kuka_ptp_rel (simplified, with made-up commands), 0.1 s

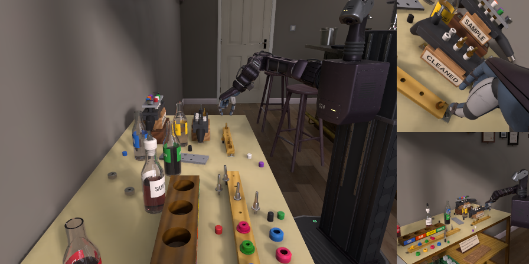R joints 114 76 -115 135 56 -77 81, 427 -269 893, 1 -1 -100, 95 -30 1, 16, tips 12 20 105, 13 59 106, 6 37 62, -9 34 55, -18 33 49. Torso joints 550. Base. Camera 870 830 1245, -26 -90 -35, -96 28 -1

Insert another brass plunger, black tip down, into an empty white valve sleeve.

PTP_REL {A1 -1.58, A2 -0.18, A3 -0.63, A4 -0.12, A5 -1.98, A6 0.89, A7 1.02}
GRIP(15.2)
